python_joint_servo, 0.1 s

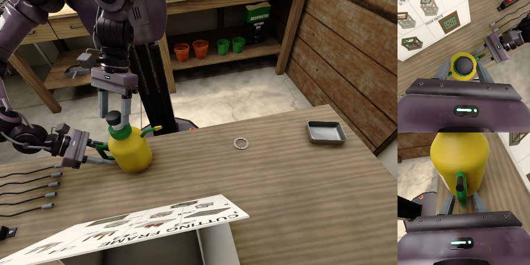R joints 32 55 -46 95 -61 17 -154, 457 -131 826, 3 79 -61, 100 -4 0, 45. L joints 122 17 -113 117 -51 -7 -25, 461 -53 991, 42 -30 -86, -58 -81 0, 62. Torso joints 699. Base. Camera 891 125 1375, -64 7 -76, 18 98 -6
right.servo_j([0.560, 0.957, -0.806, 1.664, -1.058, 0.296, -2.686])
right.gripper.move(0.045)
left.servo_j([2.126, 0.298, -1.976, 2.048, -0.891, -0.127, -0.439])
left.gripper.move(0.062)
torso.move(0.699)
base.move(0.000, 0.000, 0.000)

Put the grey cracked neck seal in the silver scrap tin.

right.servo_j([0.568, 1.010, -0.777, 1.695, -1.081, 0.335, -2.667])
left.servo_j([2.179, 0.319, -1.938, 2.055, -0.924, -0.061, -0.423])
